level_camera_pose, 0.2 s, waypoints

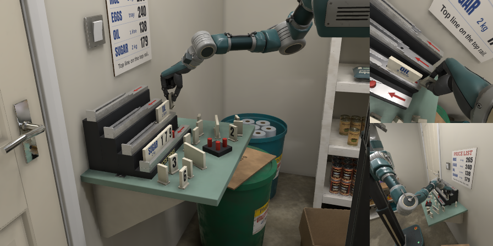R -65 395 1234, -8 100 3, -93 -9 35, 0, tips 15 35 124, 17 54 125, 7 45 62, -10 42 56, -22 41 51. Base. Camera 1331, -1 37 93, 100 4 0
R484599558492600503407491535000t500500500i500500500m500500500r500500500l500500500 B500500500

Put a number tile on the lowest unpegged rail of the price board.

R484601558492600502408492539000t501511496i502489496r501499500l500499500
